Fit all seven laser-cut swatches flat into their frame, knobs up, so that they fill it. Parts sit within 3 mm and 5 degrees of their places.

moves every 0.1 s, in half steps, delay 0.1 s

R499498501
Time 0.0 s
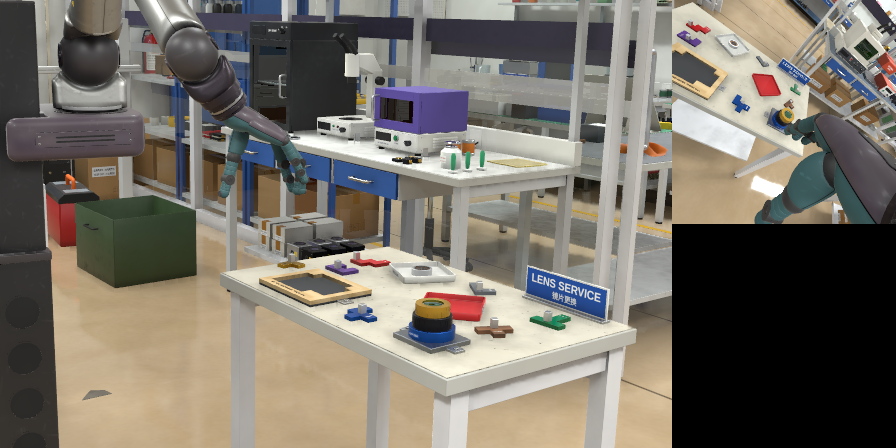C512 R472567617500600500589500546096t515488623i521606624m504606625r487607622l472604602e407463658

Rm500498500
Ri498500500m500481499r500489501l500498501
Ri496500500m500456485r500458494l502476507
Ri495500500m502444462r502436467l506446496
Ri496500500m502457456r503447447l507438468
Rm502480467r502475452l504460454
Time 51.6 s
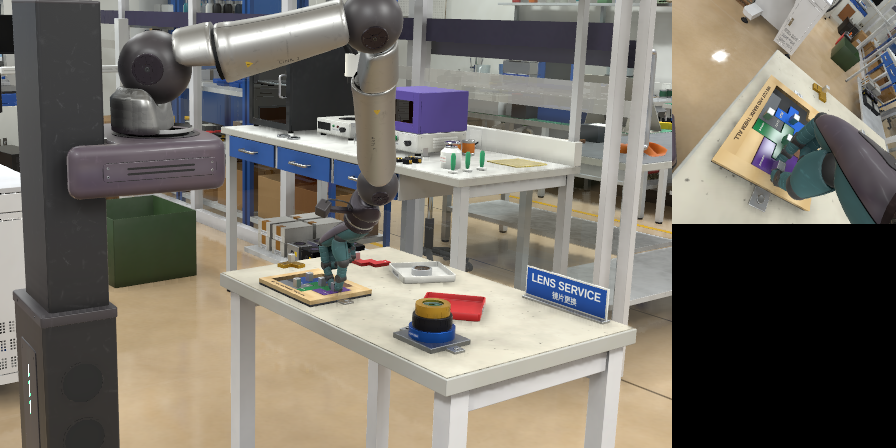C512 R502629698501600497444503583001t515535625i516557626m507544565r490542558l479541553e514503631

hold
Rt502509497
R499500499t501504499i501496499
Rt500499500i500501500
Rt500497500i500502500
Rt500496500i499504500
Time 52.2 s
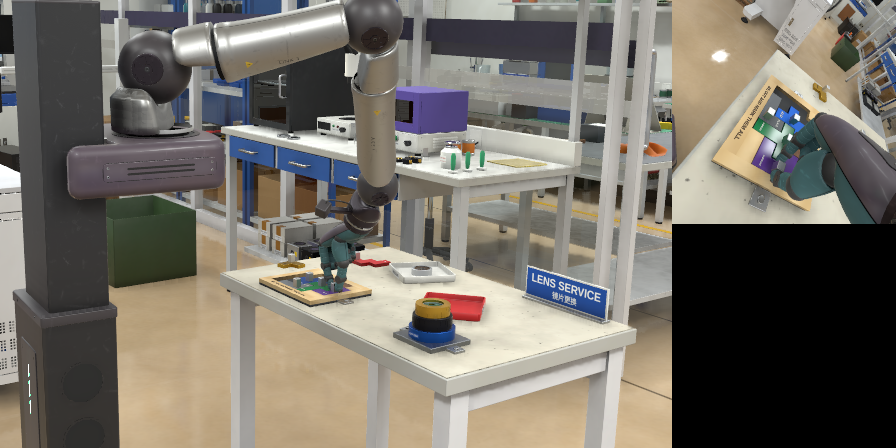C512 R502629698501600497444503583004t515533625i516558626m507544565r490542558l479541553e514503630

Rt500492499i499509499m500500502r500500502l500500502
Rt500495499m500499505r500498503
Rt500497500i499505500m500500504r500497504l501497503
Ri500501500m499501504r500498504l501498503
Rt500501500m499501503r500499503l501499503
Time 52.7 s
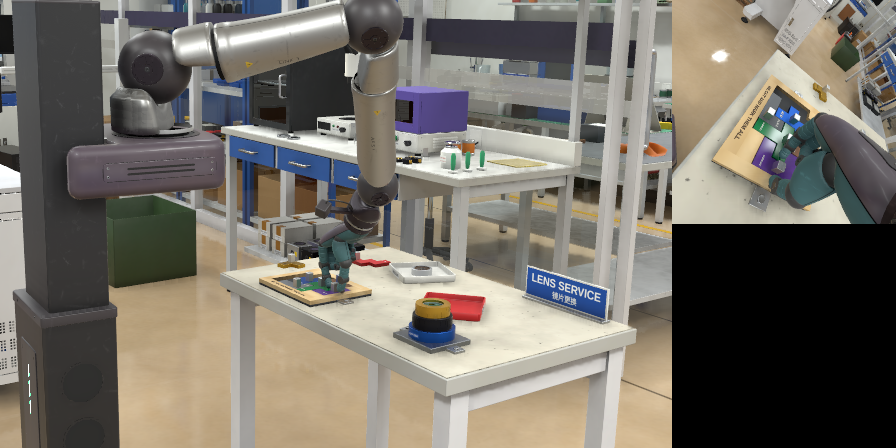C512 R502629698501600497444503583013t515527624i515567626m507544569r490540561l479539555e514503630

R499496499r500500502l500500502
R499476499m500500502r500500502l500500502
R496454504m500500502
R486436533503496500500r500500502l500500502
R473432567503492500500r500501501
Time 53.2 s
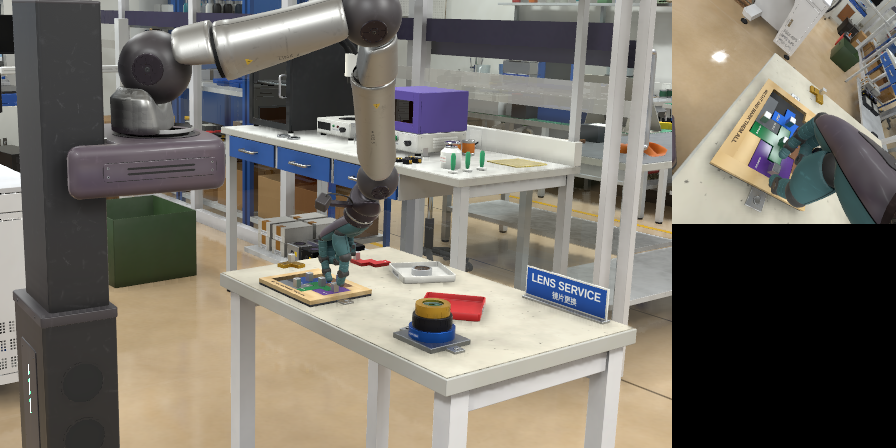C512 R502623699501600498444503583012t515528624i515566625m506544573r490539565l479539559e512498631

R458446602501488501500m500499501r500501501e485464586
R452466620501486501500e485482610
R448484630501486501500e484500620
R447494632501486501500e482514616
R447496632503486500500
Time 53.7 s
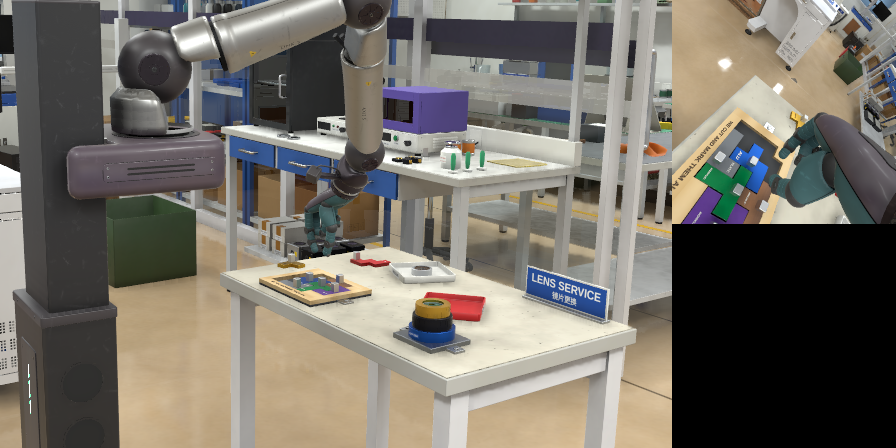C512 R493616724501600499436501577012t515528624i515566625m506543574r490540566l479539560e509494651

R447498632503484500500
R448502630503486500500
R449506626501486501500
R454514612501488501500
R463522590503490500500
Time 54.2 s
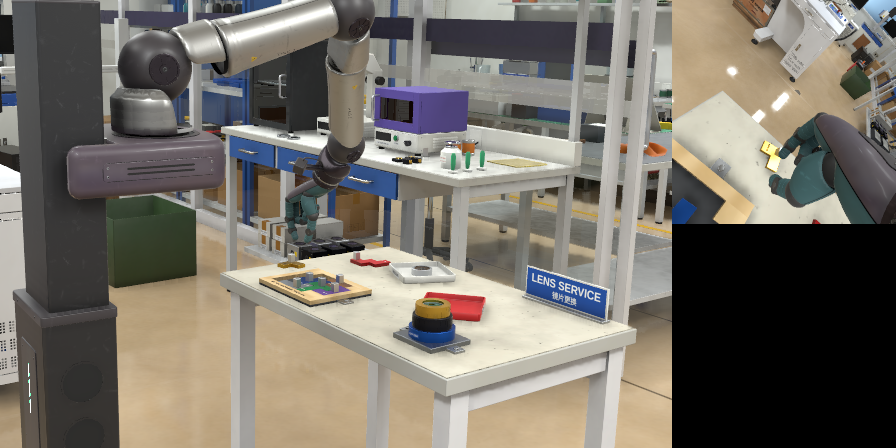C512 R483617749500600499429500570012t515528624i515566625m506543574r490540566l479539560e504499670

R475528558
R486530531
R493520510
R499510501
R499502499500500500500
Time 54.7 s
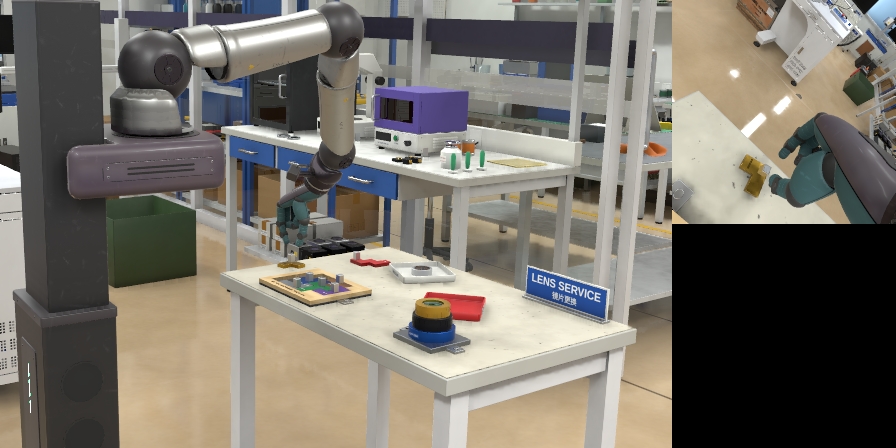C512 R479622759500600500427500568012t515528624i515566625m506543574r490540566l479539560e500508681

hold
hold
hold
R498500493
R497504492
R497514492500502500500
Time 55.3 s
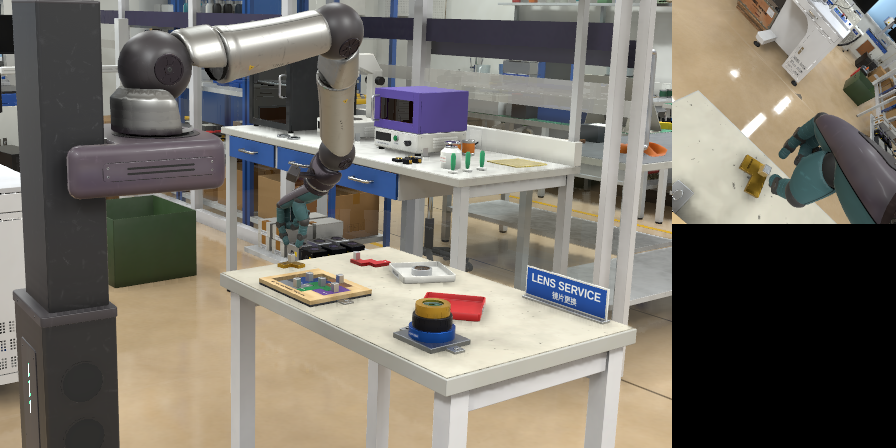C512 R479622759500600500427500568012t515528624i515566625m506543574r490540566l479539560e500508681

R495522493i500499500
R497528495t501504499i501495499m500500499r500500499l500501499
R498530496t500504500i500496500m500500501r500500501l500501500
R500526497i500496500m500500501
R500518497t500502501i500497501r500500501
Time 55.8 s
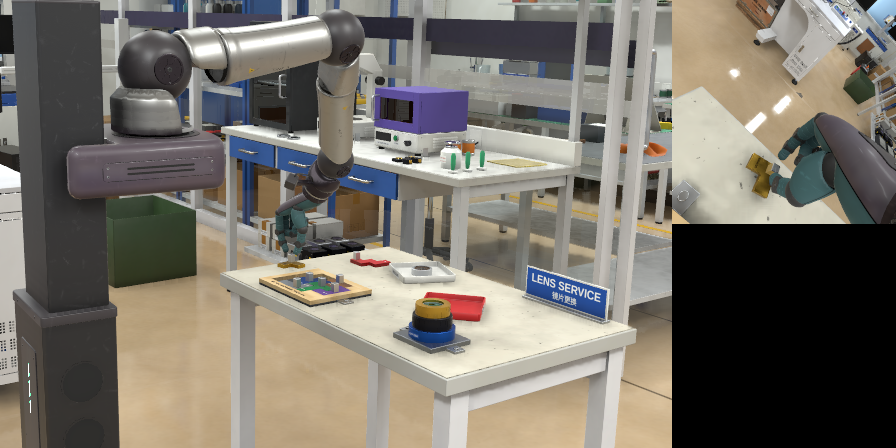C512 R478628758500600500427500568007t515531624i516563625m506543574r490540566l478539559e501512682

Rt500503500i500496500
R500504497t500504500i500495500l501499500
Rt500505500i500494500
Rt500499500i500496500
Rt501503499i501495498m500500499r500500499
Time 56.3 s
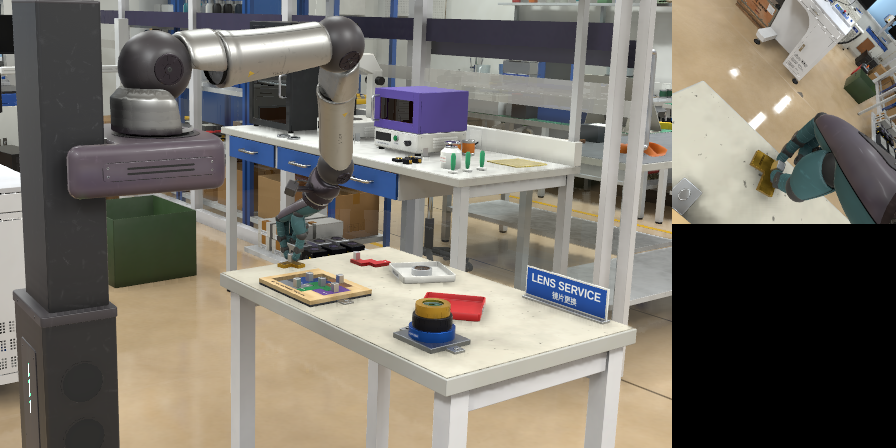C512 R479630758500600500427500569002t515534625i516558626m506543574r490540567l479539560e501514682

Rt501508497i502492496m500500497r500500497l500500498
Rt501510497l501500497
Rt500511497i501492497m500500497r500500497
R499484499m500500497r500500497l501500497
R497462497t501509498m500500497r500500497
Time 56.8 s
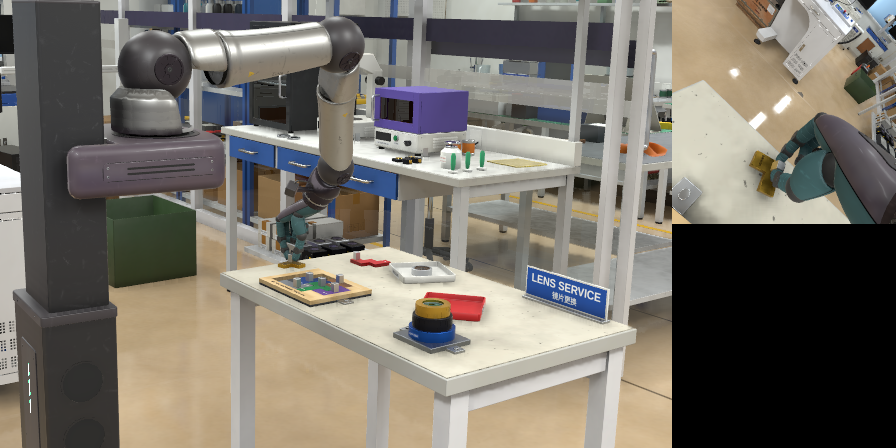C512 R479630758500600500427500569001t515535624i516557625m506544571r490540563l480539557e501513682

R499438480500504500500m500500497r500500497l500500497
R500420452499510501500
R502424416496516504500m500500497r500500497l500500498
R502444387496520504500
R502472368495522506500
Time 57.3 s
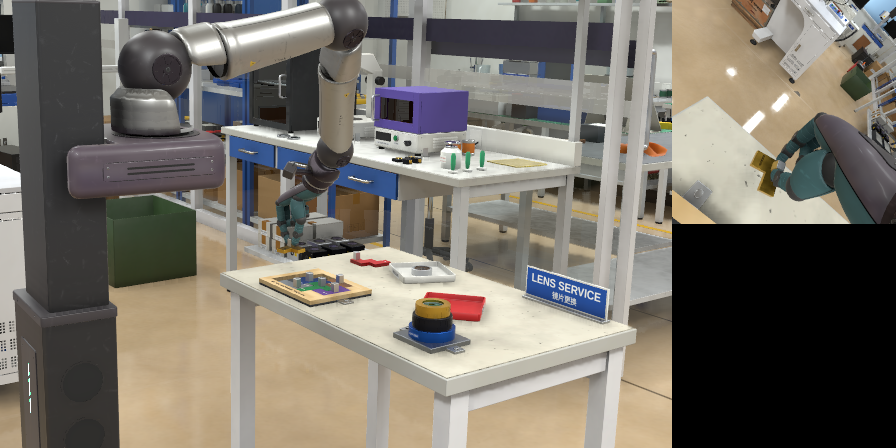C512 R479617750499600499431500573001t515535624i516557625m506544567r491540559l479539553e503499671

R501494361496522507500m500500497r499501498l500501499e532468398
R500516374497520506500
R500534398496516504500
R501546433497510503500m500501498r500501499l500501499
R499546465
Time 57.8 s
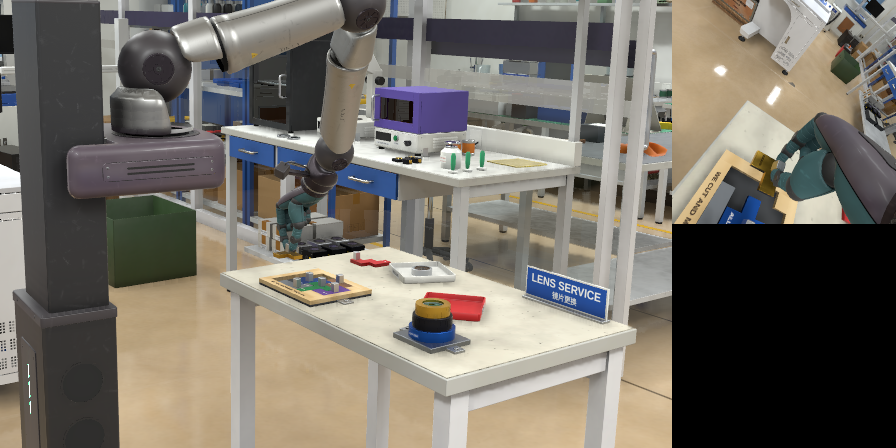C512 R479618726495600497442499581001t515535624i516557625m506544564r490541557l479540552e509496655

R498534487
R498518496r500502499l500501499
hold
hold
hold
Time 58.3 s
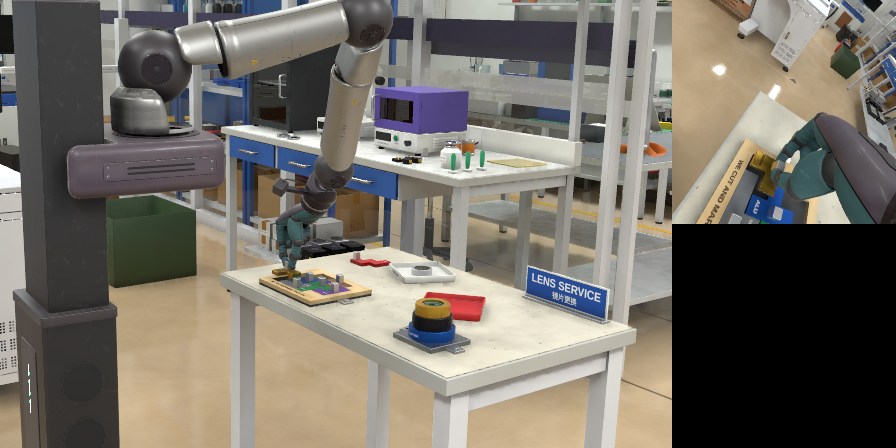C512 R479624722494600497444500583001t515535624i516557625m506545563r490542556l478541551e511502653

R499500499499500499500
R499502499496502496500
R499506499491504492500
R499508499
R500508500
R499510499
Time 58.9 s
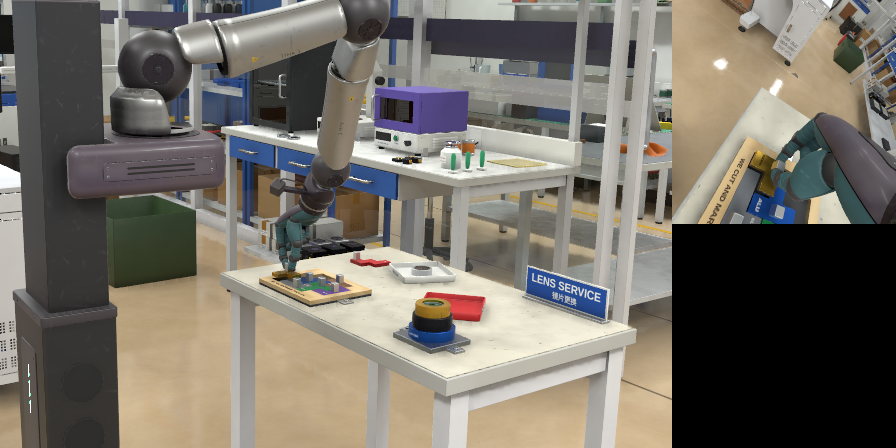C512 R479625722497600493445504583001t515535624i516557625m506545563r490543556l478542551e510500657

R500510497
R499510499
R499510499
R499508499
hold
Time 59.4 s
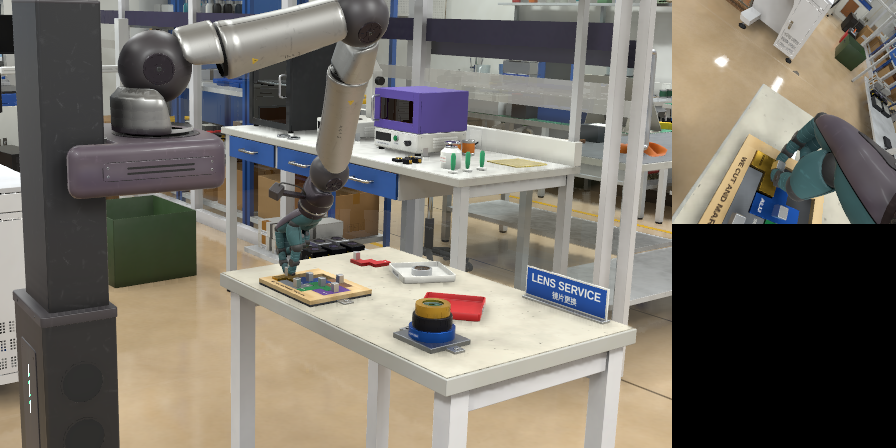C512 R479628722498600492445505583001t515535624i516557625m506545563r490543556l478542551e510502658

hold
R500500497
hold
hold
hold
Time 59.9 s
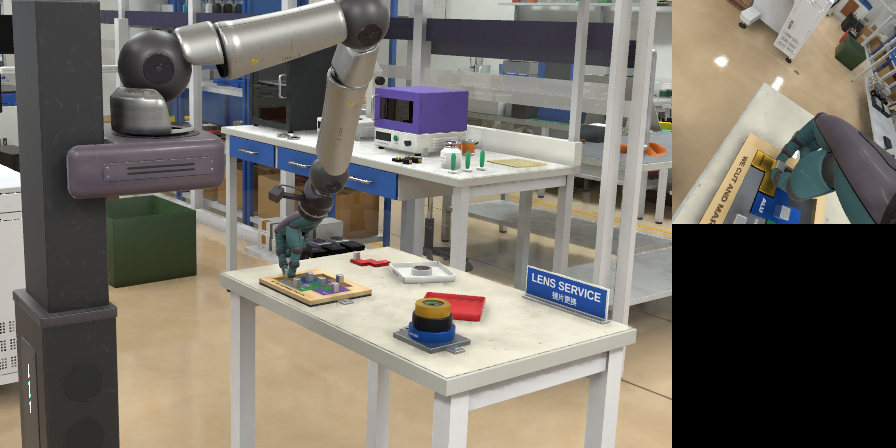C512 R479629722498600493445505583001t515535624i516557625m506545563r490543556l478542551e510502658

R499500499t501507498i501493498
R499502499t500502499i500498499
Rt500499500i500501500
Rt500497500i500503500
Rt500495500i499505500
Rt500493500i499508500m500499505r500498504l500499503
Rt500495500i499509500m500499504r500499504
Rt500498500i499509501m500499508r500498507l501498506
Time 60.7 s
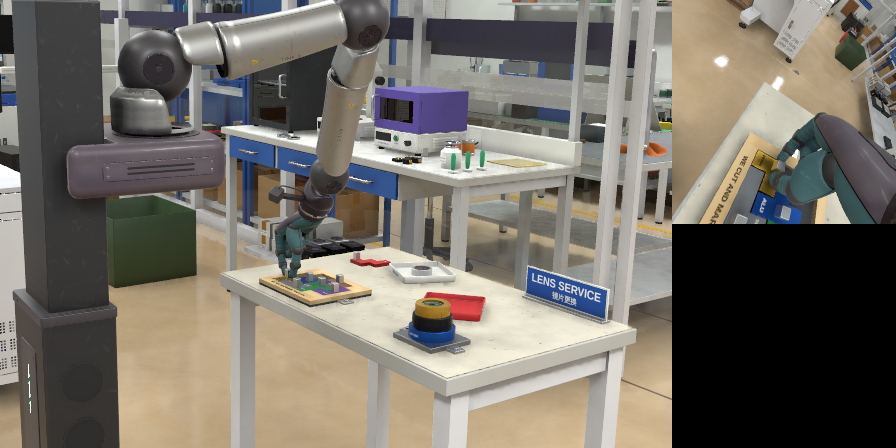C512 R479629722498600493445505583010t515528624i515562625m507544565r490542558l478541552e510503658

R499488499m500500505l501499503
R499470499i499505501r500500504l500500502
R508448509i500501500m500500502r500500502l500500502
R526434531501498499500i500497500m500500502r500500502
R546436557504498498500i500496500m500500502
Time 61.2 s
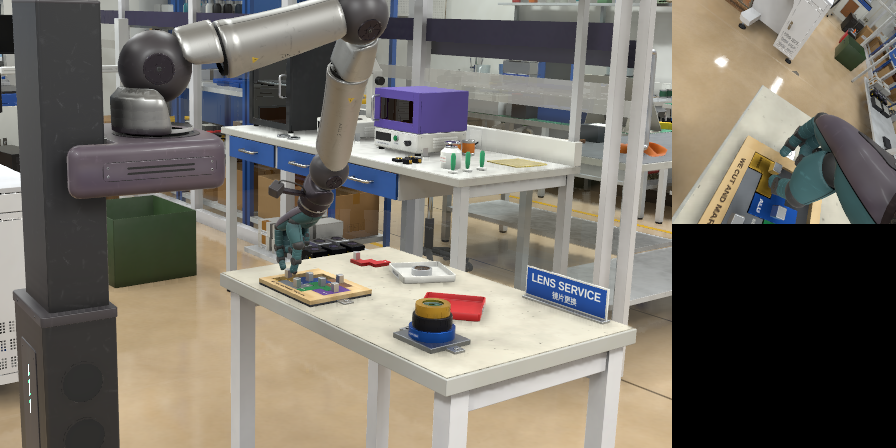C512 R479625722498600493445505583015t515527624i515570626m507544571r490541564l478540556e509499658

R564452579m500500502r500500502l500500502
R573470592504500498500m500500502
R579484598504500498500
R579494600506500500500
R582498600507500498500
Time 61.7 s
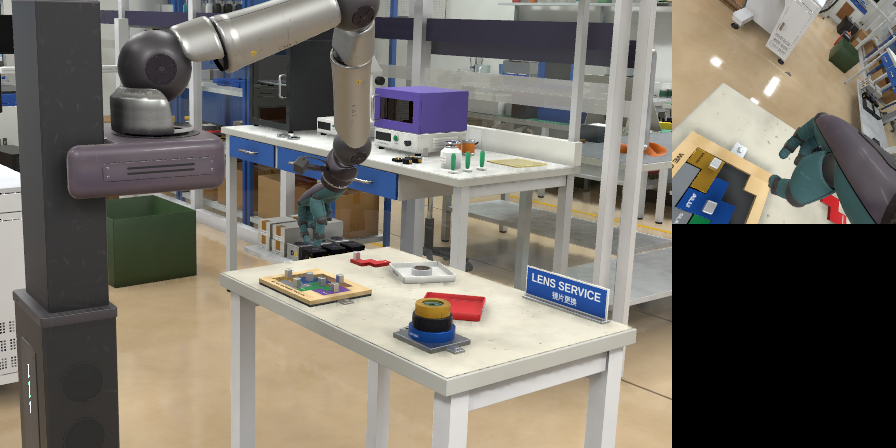C512 R494616741499600495444503583013t515527624i515566626m507543574r490541566l478540559e506497666

R581502599
R579504595505500497500
R571512585504500498500
R559520572504500498500
R543526551504500498500
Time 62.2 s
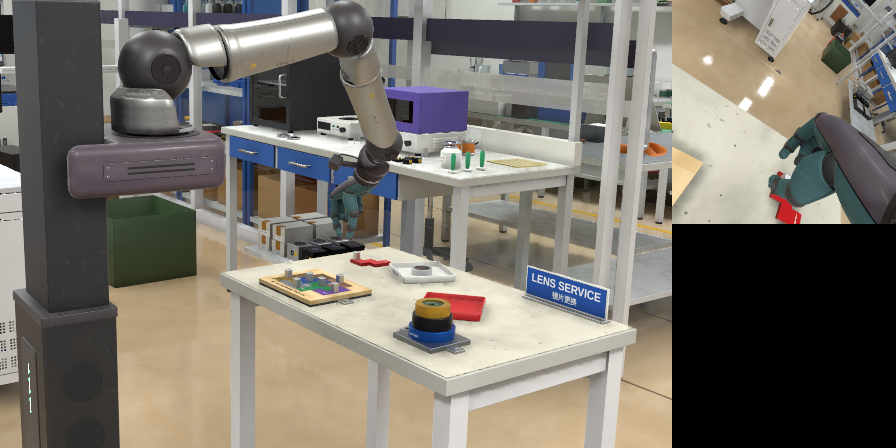C512 R510617761499600498444501583013t515527624i515566626m507543574r490541566l478540559e503512678

R524528530
R512522511
R504514501
hold
hold
